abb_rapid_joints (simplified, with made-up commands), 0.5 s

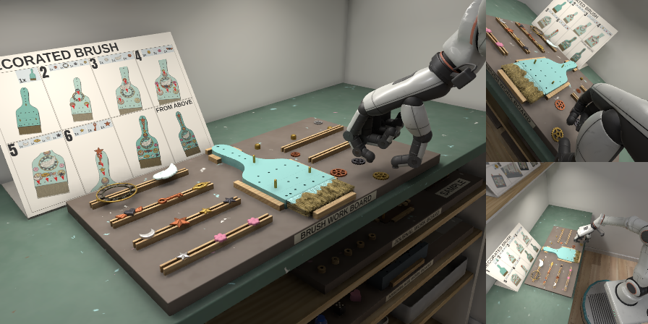R joints 77 15 108 31 63 -117, 316 -476 843, 3 -1 -100, 100 -9 4, 15, tips 24 41 155, 24 92 156, 9 62 106, -14 57 94, -31 55 84. Torso joints 369. Base. Camera 183 320 1205, 44 -80 -41, -89 -46 -4
MoveAbsJ [76.8,15.3,107.8,30.7,63.0,-117.3], v10, fine, tool0;
g_MoveTo 14.9;
Set_thumb [24.2,40.9,155.0];
Set_index [24.4,92.0,156.4];
Set_middle [8.9,62.1,105.8];
Set_ring [-13.9,57.3,93.8];
Set_little [-30.6,55.3,84.4];
Set_torso [369.5];
Set_base [0.0,0.0,0.0];

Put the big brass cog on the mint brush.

MoveAbsJ [76.5,16.0,109.8,32.8,61.1,-119.2], v50, fine, tool0;
Set_thumb [24.3,41.0,155.0];
Set_index [24.2,92.3,156.3];
Set_middle [8.8,62.1,105.8];
Set_ring [-14.0,57.3,93.4];
Set_little [-30.3,55.3,84.5];
